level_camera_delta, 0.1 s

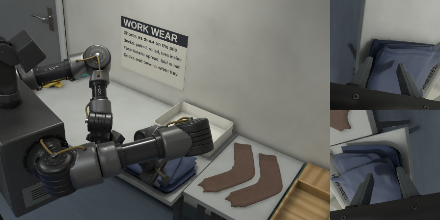R 39 1030 1122, 31 86 42, -50 52 -69, 45. L -132 1030 1248, 31 86 42, 50 -52 69, 48. Base. Camera 1847, 3 54 84, 100 -5 0

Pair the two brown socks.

R498487497496500503515 L497487496496500503513 B500500500
